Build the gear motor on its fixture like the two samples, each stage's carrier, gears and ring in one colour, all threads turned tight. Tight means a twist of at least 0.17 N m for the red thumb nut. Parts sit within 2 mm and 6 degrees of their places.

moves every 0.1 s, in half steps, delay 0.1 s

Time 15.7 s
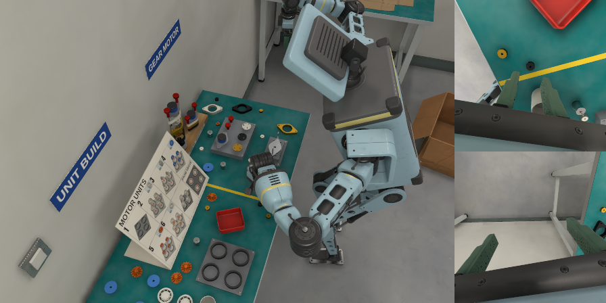C553 R563795636500600498485498401110e636765644 L521833447501600500437500577034e546774375

R503508499e503512499
R503506499497500501500e504504498
R506514499e505510496
R504510498497500501500e502514497
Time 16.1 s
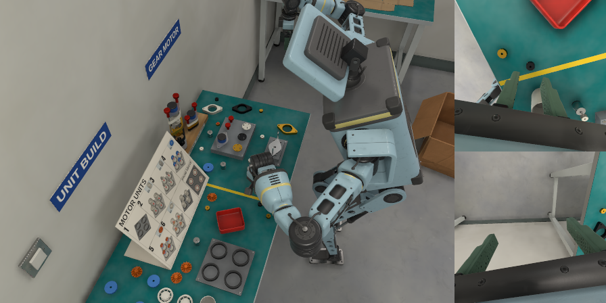C553 R564797636500600497485497401110e637768644 L521833447501600500437501577034e546773375

R502512497496500502500e502516497
R501514496494500501500e504518498
R500516493494498501500e501516498
R501516491496498499500e501516498
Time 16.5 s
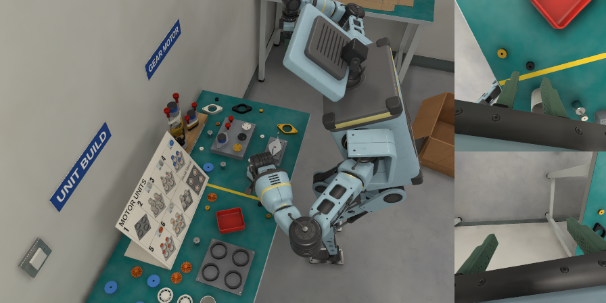C553 R564800635499600493485493401110e637771644 L521833447501600500437501577034e546773375

R499516490494498501500e497518498
R496518488494498501500e501522498
R495520487494496501500e494522498
R494518484492496502500e497524498
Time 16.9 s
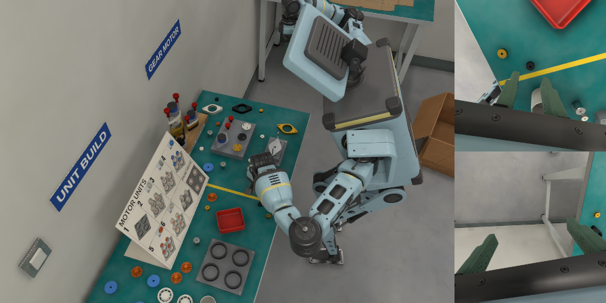C553 R564804633499599489487489401110e637776644 L521833447501600500437501577034e546773375

R491518482492494502500e494522498
R490520479494494501500e489524498
R487518477493494503500e485528497
R485518476493492503500e485526497
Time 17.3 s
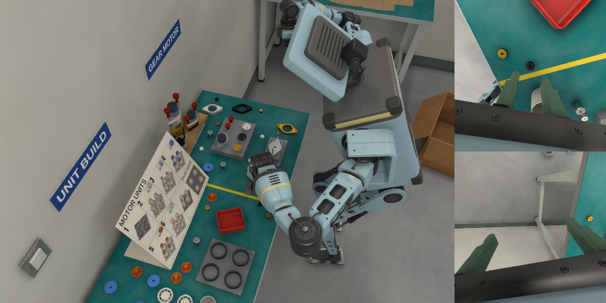C553 R561808628498599484492483402110e634781643 L521833447501600500437501577034e546773375

R482518473493490503500e482526498
R480514469493490503500e479524498
R479514467493488503500e475522498
R477512466493488503500e471520497
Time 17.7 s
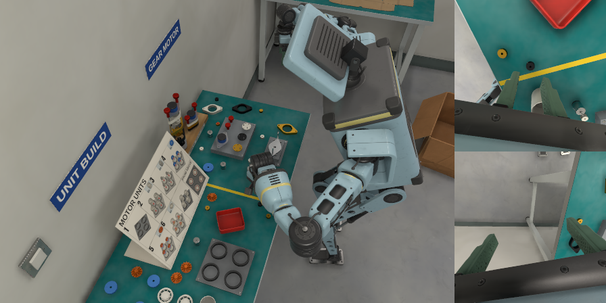C553 R557811622498598479500479402110e629786643 L521833447501600500437501577034e546773375

R476510464493488503500e471520497
R475508462495486504500e466518497
R474506461498484503500e463516497
R475504462498484503500e462514496
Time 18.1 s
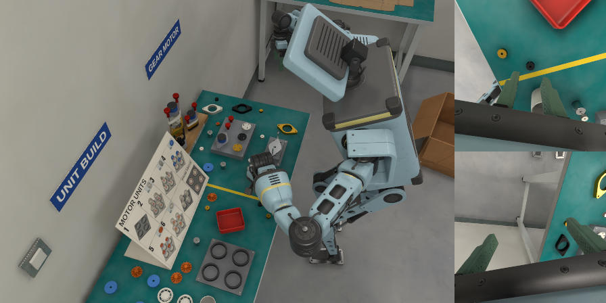C553 R552813613499597475511475404110e622790642 L521833447501600500437501577034e546773375

R475502462498484503500
R475500459498484503500
R475498459499484504500e462504496
R477498463501484503500e462500496
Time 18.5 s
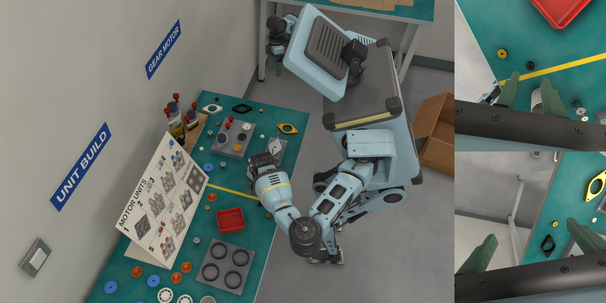C553 R546813604500597474524475406110e613792641 L521833447501600500437501577034e546773375

R479496464503484502500e461494498
R479494464503484502500e461490498
R480492465503484502500e462490496
R482492466505484503500e463488497
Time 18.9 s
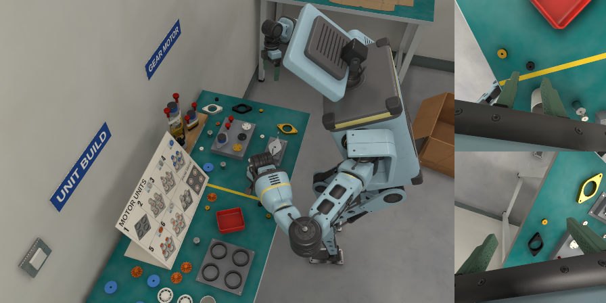C553 R542812596501597477535478409110e604790640 L521833447501600500437501577034e546773375

R484492470505484503500e466486497
R485490473505486503500e466482497
R487490477508486503500e469480496
R490492476508486503500e469478496
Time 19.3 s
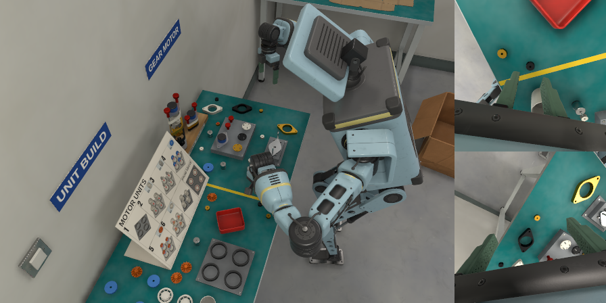C553 R539810590502598482546483413110e596786640 L521833447501600500437501577034e546773375

R490490479508488503500e473480497
R491492482508490503500e475482495
R491492484508490503500e478478497
R492492487507490500500e478476497
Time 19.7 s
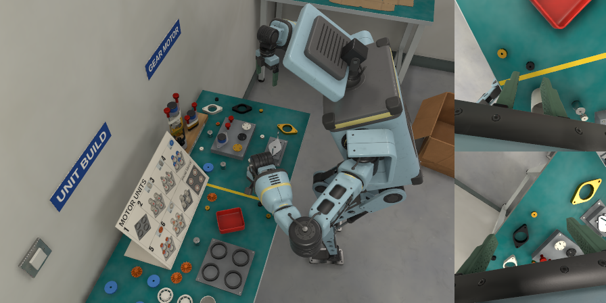C553 R536809586501599488554489416110e591782639 L521833447501600500437501577034e546773375

R493492488507490500500e479478495
R494492491508492503500e483480496
R496494492508494503500e484482494
R497494493507494500500e486482496
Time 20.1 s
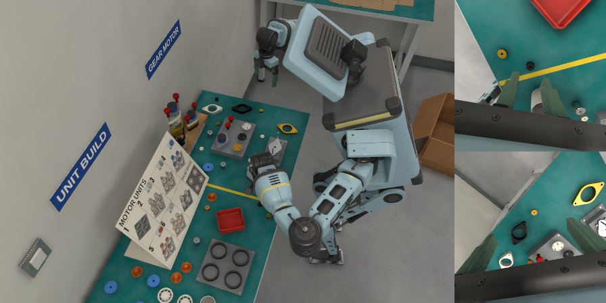C553 R535807584501600495560495420110e587777638 L521833447501600500437500577034e546773375

R496494495506494502500
R497496498504496501500e493484500
R497496498504496501500e493484500
R498496499504498501500e494490498
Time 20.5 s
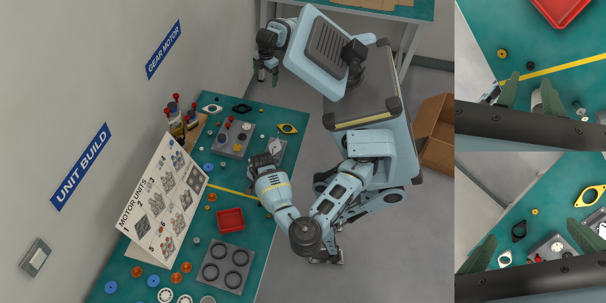C553 R534806583500600498562498422110e585774637 L521833447501600500437501577034e546773375

R499496497503498499500e496492499
R498498499502498501500
hold
hold
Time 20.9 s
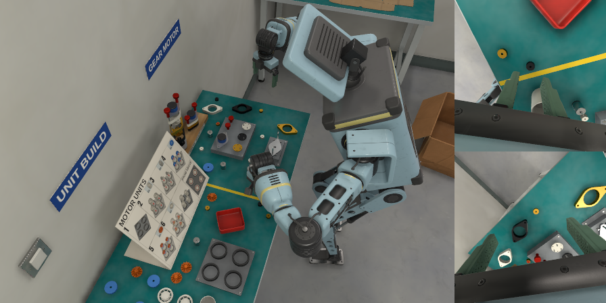C553 R534805583500600500563500422110e584773637 L521833447501600500437501577034e546773375

hold
R492508483500500500495e486494493
R482516462501500498486e465490481
R468524440e445500470
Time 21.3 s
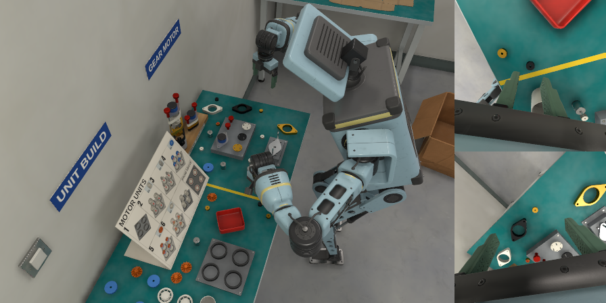C553 R532807579500600500563500422096e580772635 L521833447501600500437501577034e546773375

R459530424500500500490
R456536415
R454536411499500502490
R455540409
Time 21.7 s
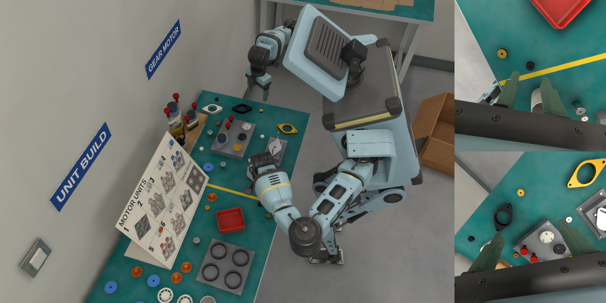C553 R523815561500600500563500422076e564776624 L521833447501600500437501577034e546773375

R453538408500500500489
R453540408
R454540411500500500493
R459542417e458514426
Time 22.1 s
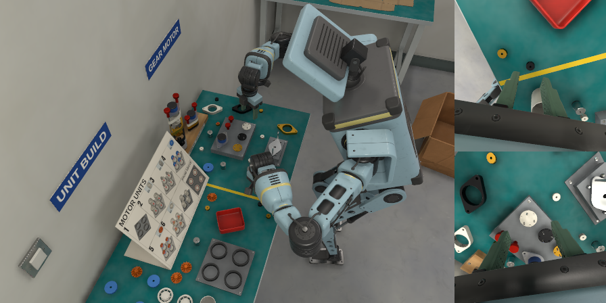C553 R512823541501600501563500422058e551781606 L521833447501600500437501577034e546773375

R464544428499500502497
R475540452
R486532474
R494518491
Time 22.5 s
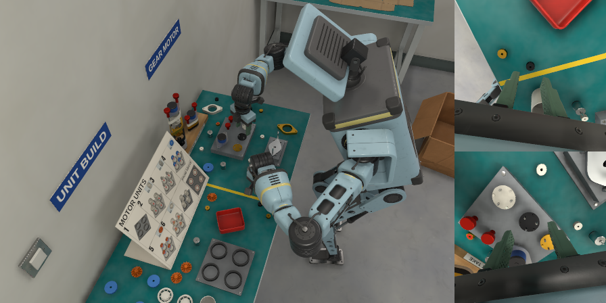C553 R507832530501600501563500422055e546784595 L521833447501600500437501577034e546773375

hold
hold
hold
R498504503500484500500
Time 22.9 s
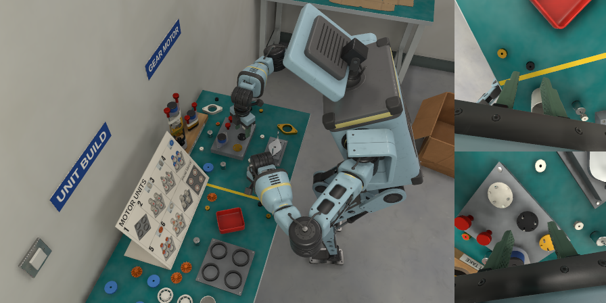C553 R506833530500600500563500423055e546784595 L521833447501600500437501577034e546773375

R498512506500468500500
R500526507500466500500
R501538506500470500500
R499540504500482500500
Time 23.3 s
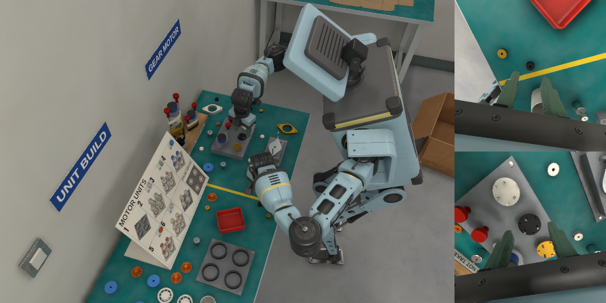C553 R506838531500600500580500440055e547786596 L521833447501600500437501577034e546773375

R499530502
R500516500
hold
hold
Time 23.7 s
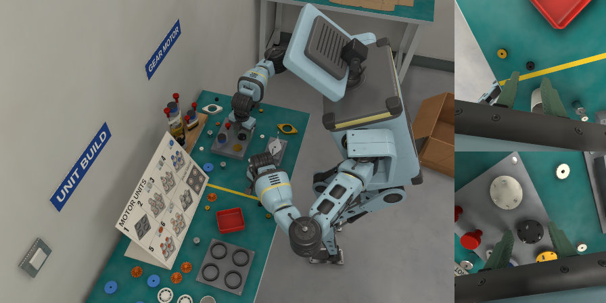C553 R506842531500600500581500441055e547788596 L521833447501600500437501577034e546773375

R500500500
R500500500500500500481
hold
hold
hold
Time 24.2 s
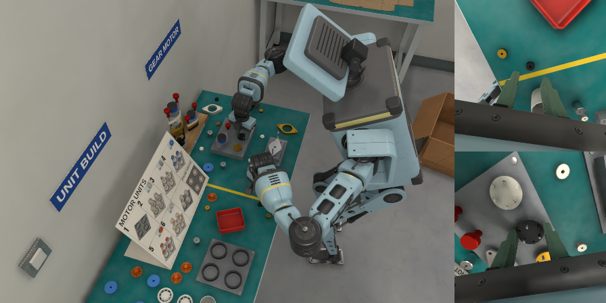C553 R506842531500600500581500441040e547788596 L521833447501600500437501577034e546773375

R500496500
R500480500
R500456500
R500428500e491460503
R504408498500502500500e489450502
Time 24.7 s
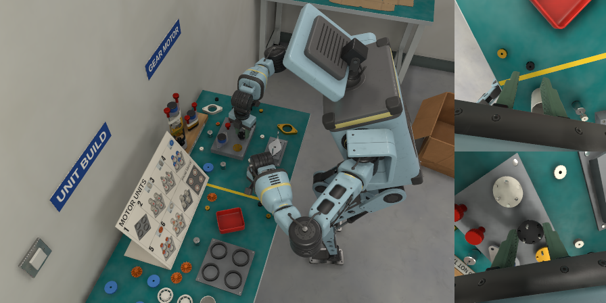C553 R506836531500600500581500441040e546783596 L521833447501600500437501577034e546773375

R528406487500508500500e490456501
R554418474500514500500e491452499
R577436465500520500500e493444500
R590454459501524498500e493440496
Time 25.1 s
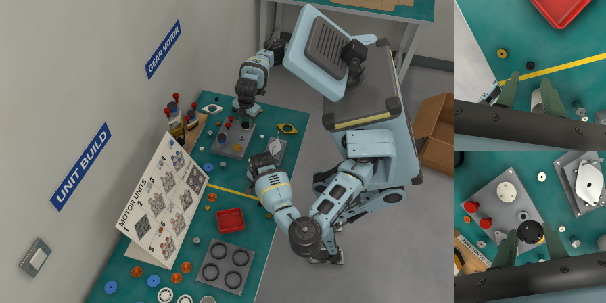C553 R514816527499600500576501435040e544772597 L521833447501600500437501577034e546773375

R594466457499526497500e492456487
R594474457498526499500e490474479
R584498460498524499500e491496474
R568520466498520499500
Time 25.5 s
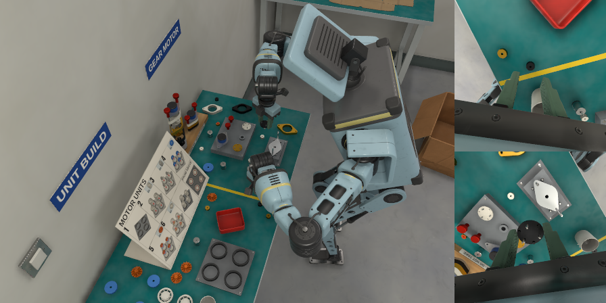C553 R535810518500600500562500422040e542766593 L521833447501600500437501577034e546773375

R537546481
R513568495501504498500
R500574500
R498572499
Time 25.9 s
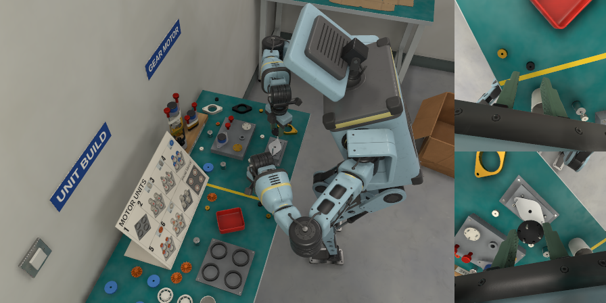C553 R542821515501600501556500417040e542774591 L521833447501600500437501577034e546773375

R500558500
R500542500
R500522500
R500508500
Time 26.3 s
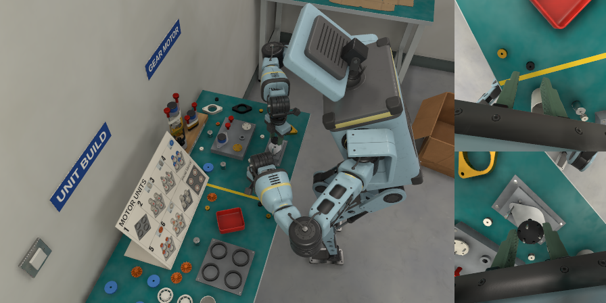C553 R542833515501600501556500417040e543779591 L521833447501600500437501577034e546773375

hold
hold
R499510502
R501522503498500499500
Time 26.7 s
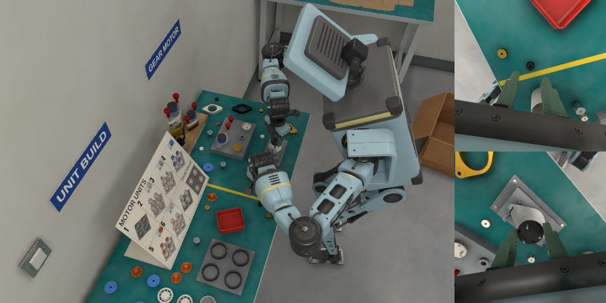C553 R542833515500600501556500417040e543780591 L521833447501600500437501577034e546773375

R501526503
R499526502
R500526500e501510498
R501526498e499506497
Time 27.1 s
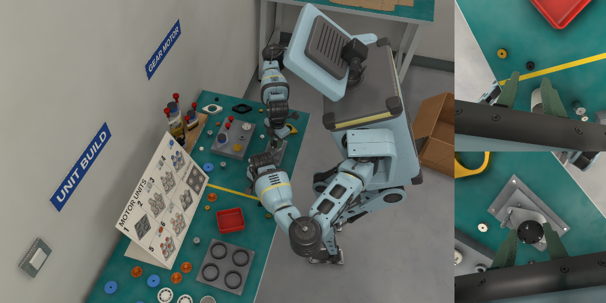C553 R542839515501600500556499417040e544783592 L521833447501600500437501577034e546773375

R500516500
hold
hold
hold
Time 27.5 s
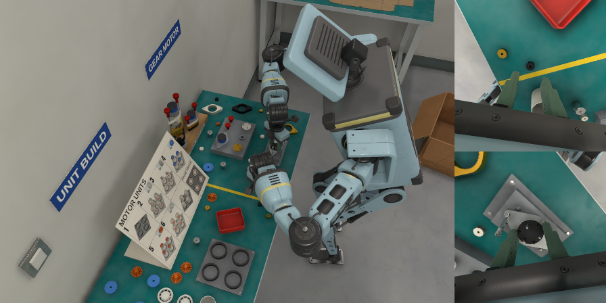C553 R542842515501600500556499417040e544784592 L521833447501600500437501577034e546773375

R500500500500500500510
R500500500500500500507
hold
hold
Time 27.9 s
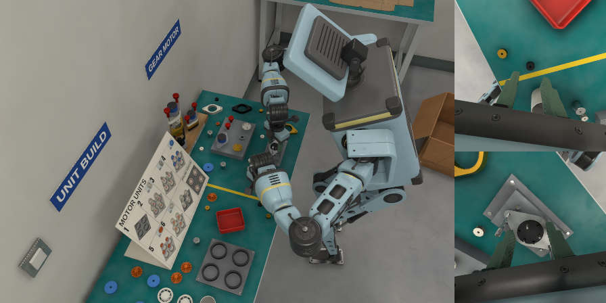C553 R542842515501600500556499417047e544784592 L521833447501600500437501577034e546773375

R500488500
R500464500
R500436500
R500408500
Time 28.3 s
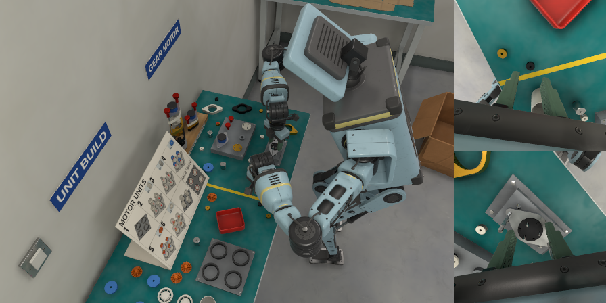C553 R542837515501600500556499417047e544780592 L521833447501600500437501577034e546773375

R486408517501506498500
R463430552501516498500
R442462579500526500497
R431488591500530500500
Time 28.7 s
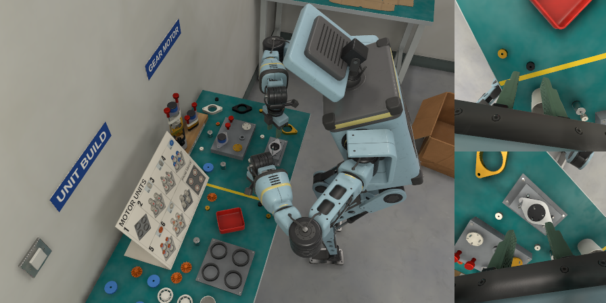C553 R536819522501600500549499413047e546772600 L521833447501600500437500577034e546773375

R426504595503530499500e535492562
R428510593502532501500e535494555
R426512595502532501496e534500550
R429514595500530500500e531504540
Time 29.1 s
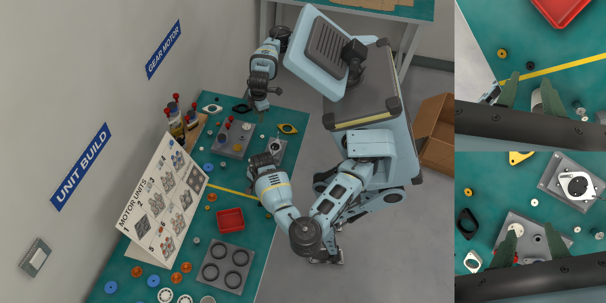C553 R520820543501600500527500404040e554771613 L521833447501600500437500577034e546773375

R428514593500530500500e526500532
R428514593502532501500
R428514593502532501497
R428514593500532500500
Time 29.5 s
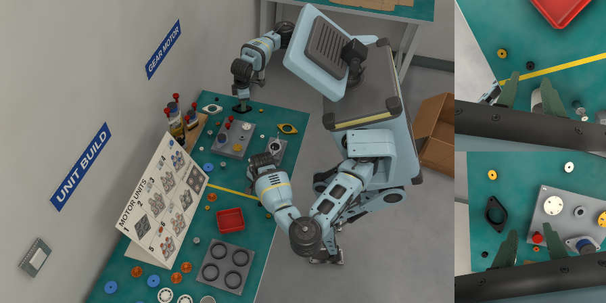C553 R504823565502600500503500400037e558771618 L521833447501600500437500577034e546773375

R428514593500532500500
R428516593502530501500
R430520590501530503496
R434524583501528503500
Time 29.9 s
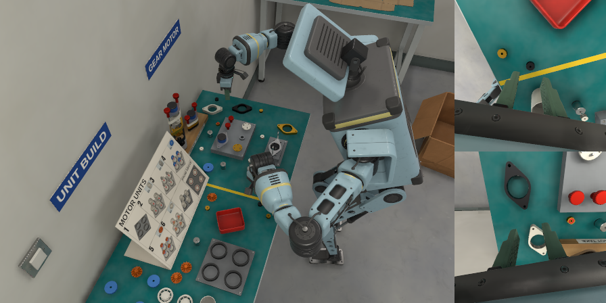C553 R488827586502600500480500402033e557773617 L521833447501600500437501577034e546773375

R445526567502522501500
R463528545502516501500
R481522521502508501500
R491512506
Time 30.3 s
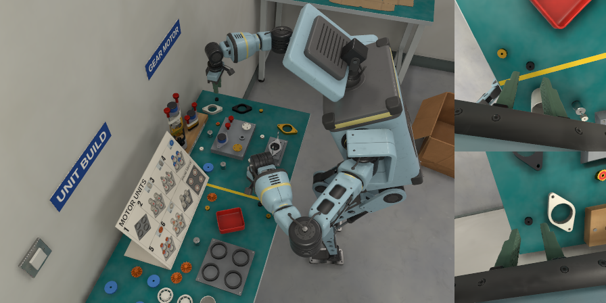C553 R479832599502600500465501406033e553775612 L521833447501600500437501577034e546773375

hold
hold
hold
hold
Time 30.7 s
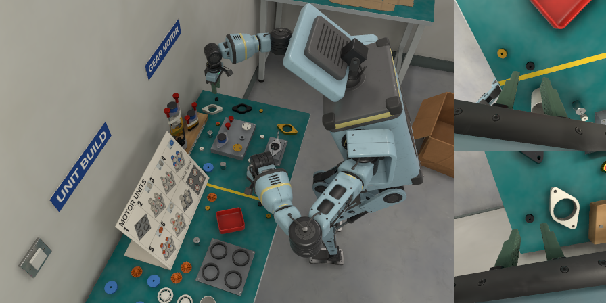C553 R478833599501600501465501406033e553775611 L521833447501600500437501577034e546773375

R498522503
R498544506e497514493
R497562505e497520491
R498562503
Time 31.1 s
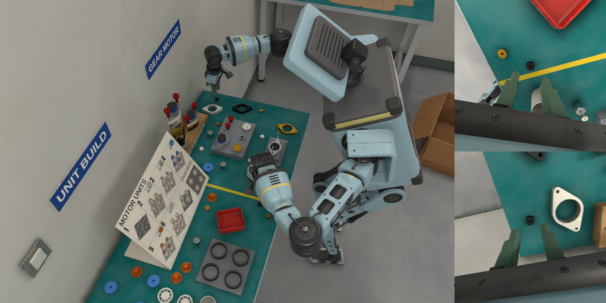C553 R478839600501600501465501406033e553778610 L521833447501600500437501577034e546773375

R500554500
R498534499
R500518500
hold
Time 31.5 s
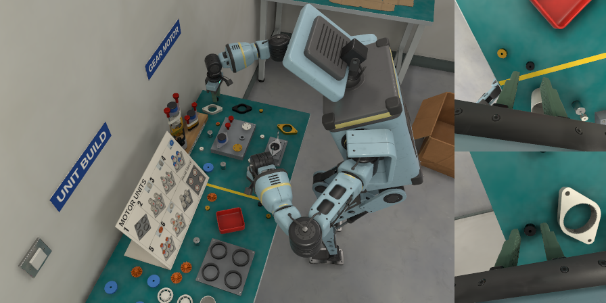C553 R478850600501600501465501406033e552782608 L521833447501600500437501577034e546773375

hold
R500500500
R500500500500500500480
hold
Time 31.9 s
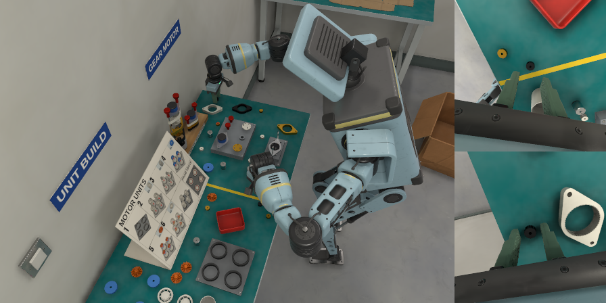C553 R477850600501600501465501406028e552782608 L521833447501600500437501577034e546773375

hold
hold
R500496500
R500476500
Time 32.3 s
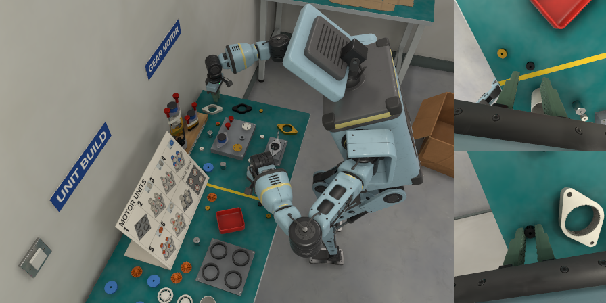C553 R478850600501600501465501406017e552782608 L521833447501600500437501577034e546773375

R500450500
R500418500
R504400493
R524406468e514456526
